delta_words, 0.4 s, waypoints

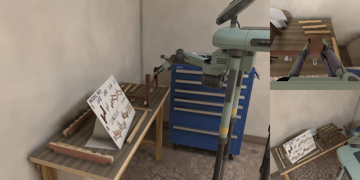R 161 485 1641, -70 65 29, 38 0 92, 30. Base. Camera 660, -1 36 93, 100 2 0

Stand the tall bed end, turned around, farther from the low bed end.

R right 30 down 2 away 11 tipnear 1 cw 26 close 29 B500500500
